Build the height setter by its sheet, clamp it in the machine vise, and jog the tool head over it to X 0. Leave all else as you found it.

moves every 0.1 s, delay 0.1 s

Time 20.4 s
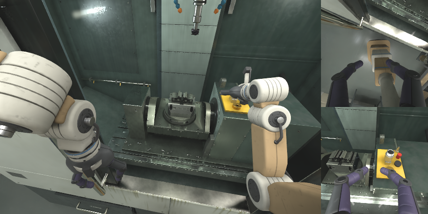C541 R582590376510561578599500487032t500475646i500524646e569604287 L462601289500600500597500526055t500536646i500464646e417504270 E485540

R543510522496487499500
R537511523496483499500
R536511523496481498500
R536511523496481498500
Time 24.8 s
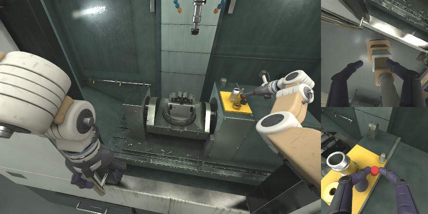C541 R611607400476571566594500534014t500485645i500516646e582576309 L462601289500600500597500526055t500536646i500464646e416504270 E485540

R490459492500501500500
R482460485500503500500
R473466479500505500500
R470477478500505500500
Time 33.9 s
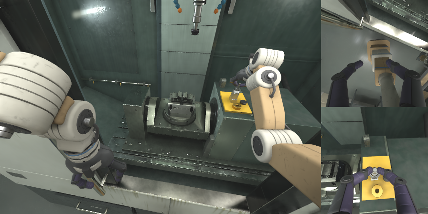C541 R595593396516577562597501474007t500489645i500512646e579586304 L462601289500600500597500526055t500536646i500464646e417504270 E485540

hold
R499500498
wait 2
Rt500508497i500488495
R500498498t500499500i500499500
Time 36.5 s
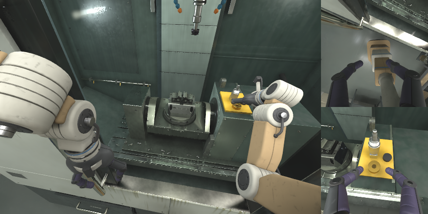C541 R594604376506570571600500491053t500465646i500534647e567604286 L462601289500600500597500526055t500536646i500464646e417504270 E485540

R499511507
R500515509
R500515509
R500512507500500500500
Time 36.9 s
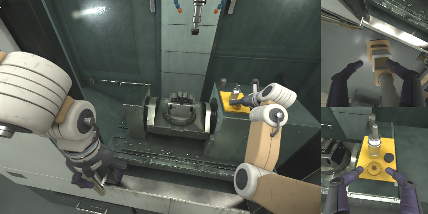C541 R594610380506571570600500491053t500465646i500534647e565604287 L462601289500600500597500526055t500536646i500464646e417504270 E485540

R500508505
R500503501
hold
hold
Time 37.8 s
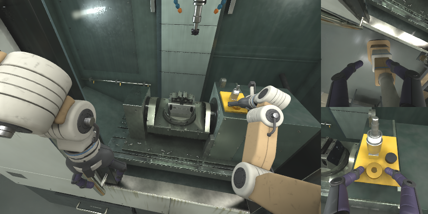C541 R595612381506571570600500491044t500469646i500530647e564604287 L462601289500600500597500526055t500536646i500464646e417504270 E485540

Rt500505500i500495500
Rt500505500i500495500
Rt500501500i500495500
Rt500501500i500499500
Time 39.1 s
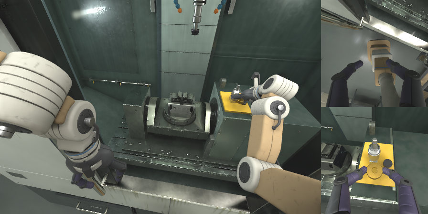C541 R594598382507571570600500491033t500475646i500525646e571599293 L462601289500600500597500526055t500536646i500464646e417504270 E485540

R499464502
R499475501
R499486500
L499499498
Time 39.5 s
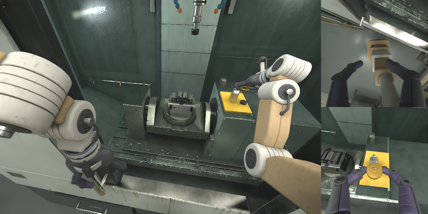C541 R595586383506571570600500491033t500475646i500525646e575594299 L462601289500600500597500526055t500536646i500464646e417504270 E485540

hold
hold
hold
R499498509
R500499520
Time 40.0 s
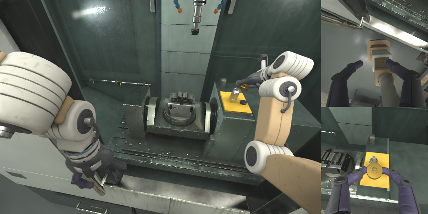C541 R595585383506571570600500491033t500475646i500525646e574593299 L462601289500600500597500526055t500536646i500464646e417504270 E485540

R500499524
R500499522
R500499516
R500500509
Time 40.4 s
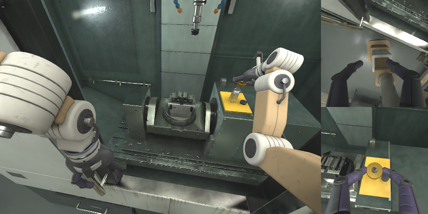C541 R595586394506571570600500491033t500475646i500525646e574588303 L462601289500600500597500526055t500536646i500464646e417504270 E485540

R499504503
R499507500
R499510498
R499511498
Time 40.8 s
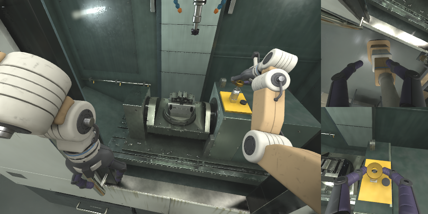C541 R595589395506571570600500491033t500475646i500525646e573589303 L462601289500600500597500526055t500536646i500464646e417504270 E485540

R499511498
R499510498
R499507498
R499506498
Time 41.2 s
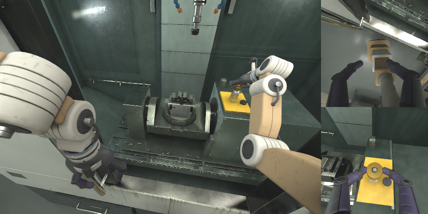C541 R595594395506571570600500491033t500475646i500525646e572591301 L462601289500600500597500526055t500536646i500464646e417504270 E485540

R499504498
R499503498
R499501498
hold
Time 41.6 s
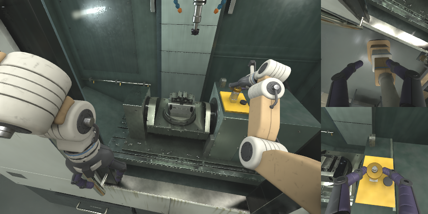C541 R595597395506571570600500491033t500475646i500525646e571592301 L462601289500600500597500526055t500536646i500464646e417504270 E485540

hold
Rt500509498i500487497
Rt500499500i500499500
Rt500498500i500502500
R499499499t500496500i500504500
Rt500490500i500510500
Rt500490500i500510500
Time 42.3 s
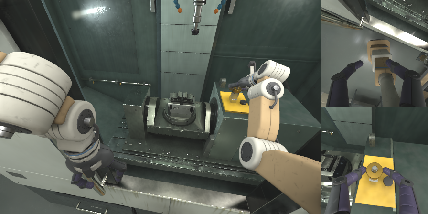C541 R595597396506571570600500491042t500470646i500529647e571592301 L462601289500600500597500526055t500536646i500464646e417504270 E485540

Rt500493500i500507500
Rt500498500
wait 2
R499499498502502499500
R498501497505505498500
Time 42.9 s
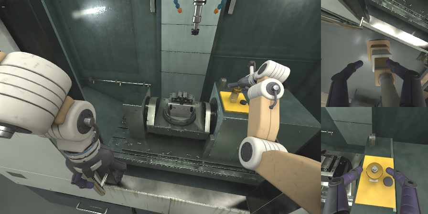C541 R595597396506571571600500491056t500463646i500536647e571592300 L462601289500600500597500526055t500536646i500464646e417504270 E485540

R498503497508508497500e507516484
R498505497511511496500
R498506498513512495500
R497506498514513494500
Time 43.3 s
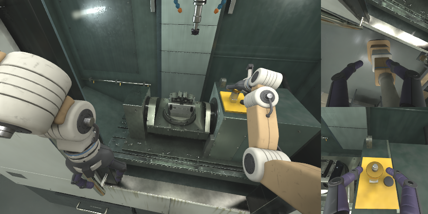C541 R595599395521559578597497476056t500463646i500536647e576599292 L462601289500600500597500526055t500536646i500464646e417504270 E485540

R496507498514513494500
R496508498514513495500
R497508498514513495500
R498508498514513494500
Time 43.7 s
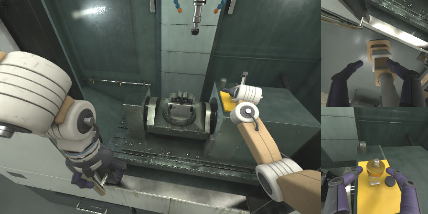C541 R594603396540541582591496458056t500463646i500536647e582601288 L462601289500600500597500526055t500536646i500464646e417504270 E485540

R497507498513513494500
R497507498513513494500
R498506498512512495500
R498503498509510496500
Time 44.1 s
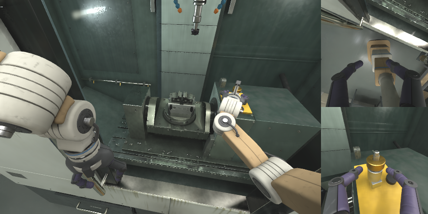C541 R594606395557522579581499442056t500463646i500536647e574602290 L462601289500600500597500526055t500536646i500464646e417504270 E485540

R498501497505506498500
R498499498503503499500
hold
hold
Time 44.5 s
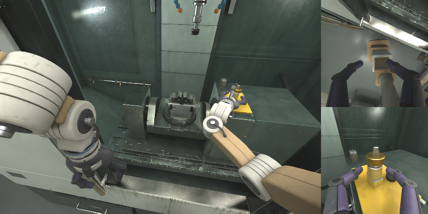C541 R594606395562517577578501437056t500463646i500536647e570601291 L462601289500600500597500526055t500536646i500464646e417504270 E485540

hold
Rt500505500i500495500
hold
Rt500505500i500495500
Rt500505500i500495500
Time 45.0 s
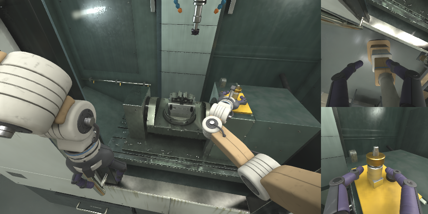C541 R594606395562517577578500437047t500468646i500532647e570601291 L462601289500600500597500526055t500536646i500464646e417504270 E485540

Rt500505500i500495500
Rt500505500i500495500
Rt500505500i500495500
Rt500505500i500495500
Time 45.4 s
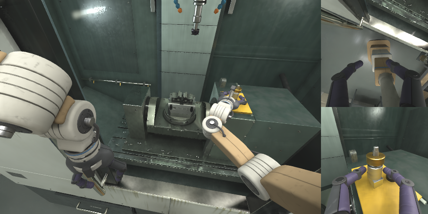C541 R594606395562517577578500437036t500474646i500526647e570601291 L462601289500600500597500526055t500536646i500464646e417504270 E485540

Rt500505500i500495500
Rt500505500i500499500
Rt500512496i500482494
Rt500523490i500465484
Rt500532483i500453472
Ri500455473
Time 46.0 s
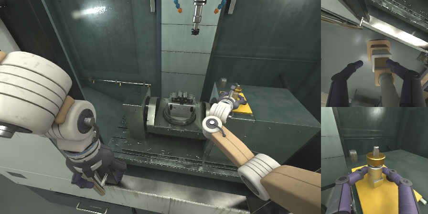C541 R594606395562517577578500437028t500479646i500523646e570601291 L462601289500600500597500526055t500536646i500464646e417504270 E485540

R499494497t500532484i500454473
R499487497t500531484
R500480497
R499478498e504494507
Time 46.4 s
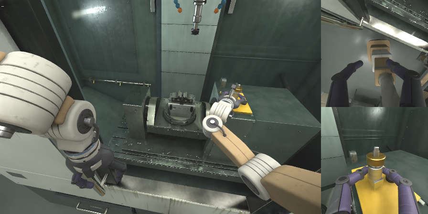C541 R594602395561518577578500437028t500479645i500523646e570601291 L462601289500600500597500526055t500536646i500464646e417504270 E485540

R499482498
hold
hold
R499497498
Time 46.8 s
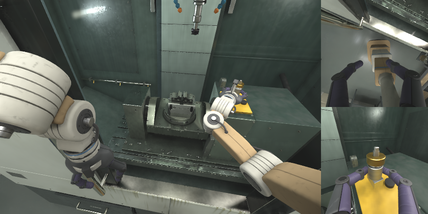C541 R594599395562518577578500437028t500479645i500523646e572599292 L462601289500600500597500526055t500536646i500464646e417504270 E485540

hold
R496496495500497499500 Li500501500
R491496489500493499500
R485496482500488500500
R481495477501484500500
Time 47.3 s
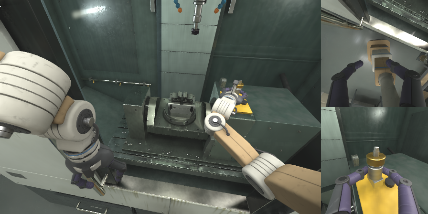C541 R592599393557518581582500443028t500479645i500523646e576603287 L462601288500600500597500526054t500536646i500465646e417504270 E485540

R478494474501481500500
R477494474500480500500
R477494475500480500500e539501471
R476495475501480499500e543496471
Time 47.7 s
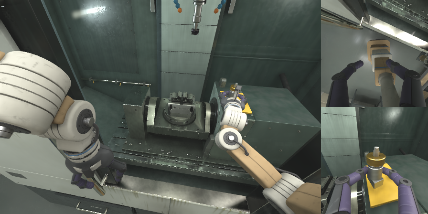C541 R581598383530518594595500469028t500479645i500523646e590606274 L462601289500600500597500526054t500536646i500465646e416504270 E485540

R476495474501480499500 L499499499500488500500
R477495475500480500500 L499499498500466500500
R474497473500480500500 L499499498500449500500
R469500470500480500500 L499499498500442500500
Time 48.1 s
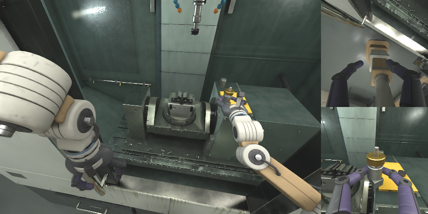C541 R571597373504518598600500496028t500479645i500523646e607602264 L462601289500600500579500562054t500536646i500465646e415506271 E485540

R463504467500482500500 L499499498500442500500e498506503
R459508465500485500500 L498499498501441500500
R457512465501488500500 L498499498501441500500
R458513466501490500500e488511482 L499499498500443499500
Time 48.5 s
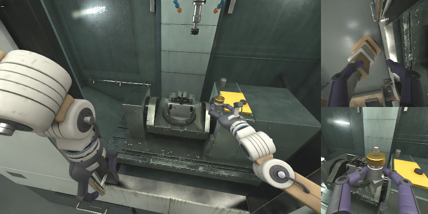C541 R555601360483518597598500518028t500479645i500523646e610601255 L461601289500600500508500600054t500536646i500465646e414509272 E485540

R457514465500490500500 L500499499500441499500
R458513466500490501500 L500499499500442500500
R458515466500490500500 L500499498500442500500e501505502
R459514466501490500500 L499499498500443500500e502497499
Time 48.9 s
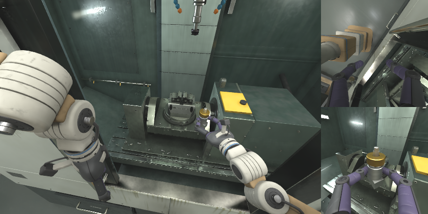C541 R540607348471517594596500530028t500479645i500523646e604607247 L462601289500600500439500580054t500536646i500465646e414512274 E485540

R458514465500490500500 L499499498500442500500
R458514466500490500500 L499499498500442500500e500502501
R457514466500490500500 L499499498500442499500e500501500
R457514466500490500500 L499499499500442499500e501496498
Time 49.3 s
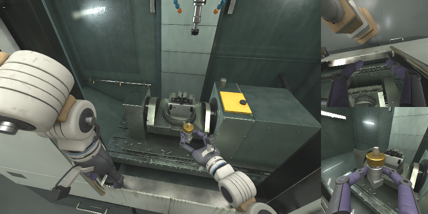C541 R522614334458517589591500543028t500479645i500523646e597610240 L462601289500600500400500509054t500536646i500465646e414511274 E485540

R459513466500490500500 L499499498500443500500
R459514466500490500500 L500499498500442500500
R457515465500490500500 L500498498500441499500
R458514466500490500500 L499499499500442499500e499499499
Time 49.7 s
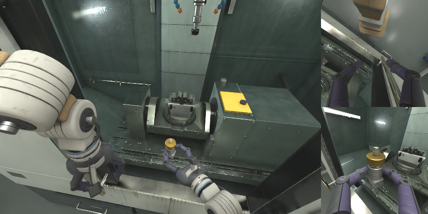C541 R503622319445517582583500556028t500479645i500523646e590612235 L462601289500600500433500426054t500536646i500465646e413513275 E485540

R458514466500490500500 L502503501500454500500
R458514466500490500500 L508510505500476500500
R459514467500490500500e483504500 L514518509e517511509
R459514467500490500500 L519524513e523518512
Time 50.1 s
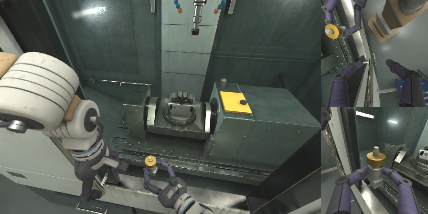C540 R485628306434517574575500567028t500479645i500523646e582613232 L465605292500600499469499405054t500536646i500465646e418514277 E485540

R464512471500491500500 L520524514e523522512
R473508477500493500500 L516519510
R483504485499495500500 L509511506
L504504501
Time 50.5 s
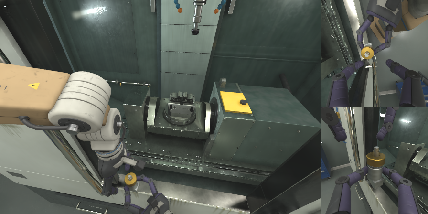C541 R473633296428517567568500574028t500479645i500523646e576614231 L471614296500600499469499405054t500536646i500465646e425521280 E485540

R498498497500499500500
hold
hold
hold
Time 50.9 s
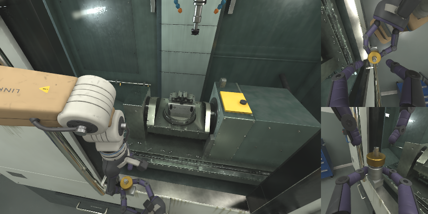C541 R472633296427517566567500574028t500479645i500523646e576614232 L472614297500600500469500405054t500536646i500465646e426522280 E485540

hold
R501499500
hold
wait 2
L500505499t500497500i500504500
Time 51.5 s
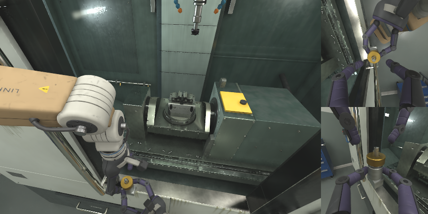C541 R473633296427517566567500574028t500479645i500523646e577614232 L472614297500600500469500405054t500536646i500465646e425521280 E485540

L501512499t500489498i500516497
L501517499t500495499i500507499
L501517499t500501501i500498501
L501514499
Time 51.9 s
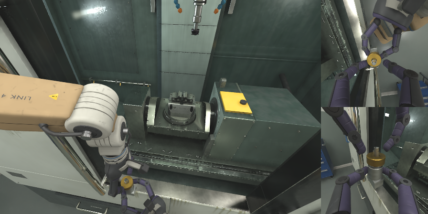C541 R473633296427517566567500574028t500479645i500523646e577614232 L472621297500600500469500405043t500531646i500471646e427526281 E485540

L501510498
L500505498t500501500
L500501499
L500499499
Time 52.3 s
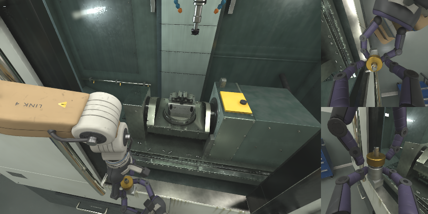C541 R473633296427517566567500574028t500479645i500523646e577614232 L472623297500600500469500405049t500533646i500468647e427528282 E485540

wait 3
Lt500495500i500505500
hold
Lt500495500i500505500
Lt500495500i500506500
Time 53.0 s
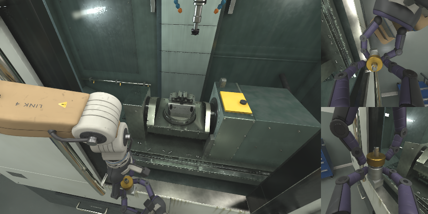C541 R473633296427517566567500574028t500479645i500523646e577614232 L472623297500600500469500405040t500529646i500472647e427528282 E485540

Lt500495500i500506500
Lt500498500i500502500
Lt500488496i500518494
Lt500476490i500535484
Lt500467484i500546473
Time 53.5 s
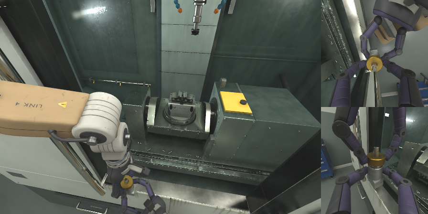C541 R473633296427517566567500574028t500479645i500523646e577614232 L472623297500600500469500405034t500526646i500475647e427528282 E485540

Li500545474
R501498499500499500500 L500498499500512500500i500546474
R501498499500497500500 L500498499500534500500
R501498499500495500500 L500498499501552500500e506489498
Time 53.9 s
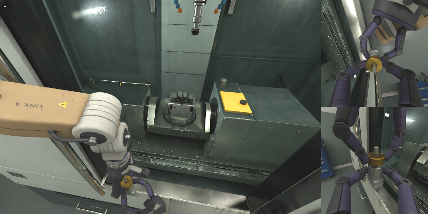C541 R473633296426517565566500575028t500479645i500523646e578614233 L472623297500600500449500414031t500524645i500476646e428527282 E485540

R501499499500494500500 L500499498501557500500
R501498499501494500500 L500498499500559500500
R501499499501494500500 L500499499500558501500e509487496
R500498499500495500500 L500498499500558500500
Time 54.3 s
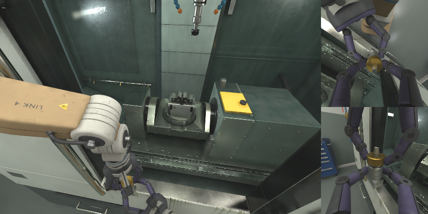C541 R473633296421517559559500580028t500479645i500524646e581615238 L472624297500600500402500479031t500524645i500476646e430523281 E485540

R500498498500495500500 L500498499500557500500
R500497498500494500500 L500497499500559500500
R500498498501494500500 L500498499501558500500e504494498
R500498499501494500500 L500498499501559500500e502497499
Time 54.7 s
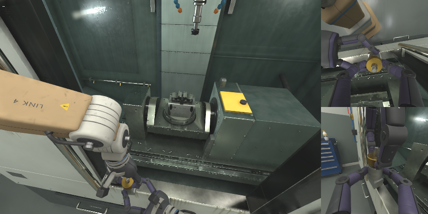C541 R473633296417517553554501584028t500480645i500524646e585614242 L472624297500600500413500549031t500524645i500476646e433519279 E485540

R499499499500494500500 L500498499500558500500e501500500
R499498499500494499500 L500498499500559500500e499502501
R500498499500494499500 L501498499500559500500
R500498499501494500500 L501498498500559500500e500500500
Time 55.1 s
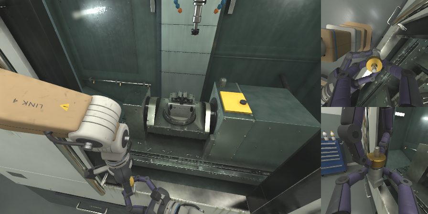C541 R473633296413518546547500588027t500480645i500524646e588613247 L472624297500600500476500597031t500524645i500476646e433519279 E485540

R500498500501494500500 L500498498500559500500
R499498500500495500500 L500498498500558500500e498503501
R500498500500495500500 L500498498500560500500
R500498500500494500500 L500498498500560500500e499502501
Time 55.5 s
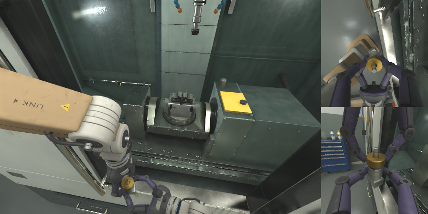C541 R473633296409517539539500592028t500479645i500523646e590613251 L472624297500600500565500576031t500524645i500476646e433518279 E485540

R500498501500494500500 L499498498500558500500e499500500
R500498501500495500500 L500498498500558500500e498500500
R499498501500495500500 L500498497500559500500e499500500
R500498501500495500500 L499498497500558500500e499500500
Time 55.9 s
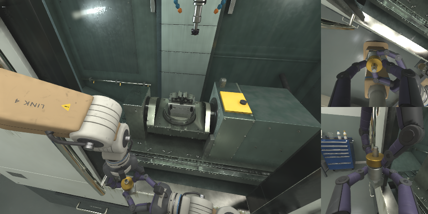C541 R473633296407517532533500595028t500479645i500523646e592611256 L472624297500600500599500514031t500524645i500476646e433518279 E485540

R500498501500495500500 L499499497500558500500e497502501
R500498502500495500500 L499499497500559500500
R500498502500494500500 L499498498500558500500e499500500
R500498501500494500500 L499498498500559500500
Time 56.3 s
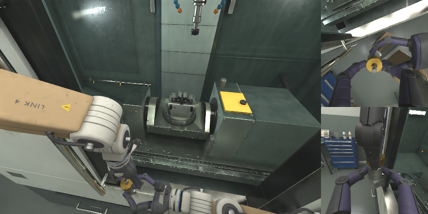C541 R473633296405517525525500597028t500479645i500523646e593610261 L472624297500600501578501437031t500524645i500476646e433518279 E485540

R500498501500495500500 L498498498499559500500
R500498500500496500500 L498498497500546500500
L499498498500524500500
L499498498500507500500
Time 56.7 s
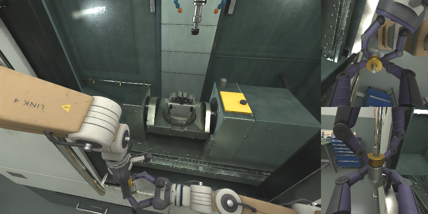C541 R473633296403518518519500598028t500479645i500523646e593609264 L472624297500600500517500401031t500524645i500476646e435516278 E485540

hold
hold
Lt500484494i500526490
Lt500501500i500501500
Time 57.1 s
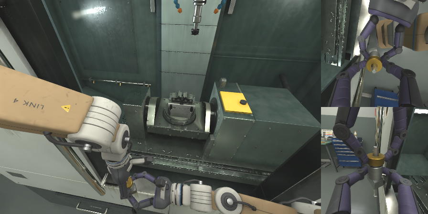C541 R473633296403518518519500598028t500479645i500523646e593609264 L472624297500600500515500401032t500524645i500475646e435516278 E485540

Lt500502500i500498500
Lt500504500i500497500
Lt500506500i500495500
Lt500507501i500495500
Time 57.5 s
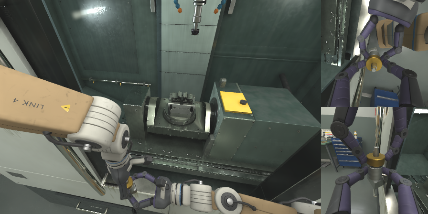C541 R473633296403518518519500598028t500479645i500524646e593609265 L472623297500600500515500401040t500528645i500471647e435516278 E485540

Lt500504501
Li500498500
R499497498500501500500 L499499499500488500500
R499497498500503500500 L499499499500466500500
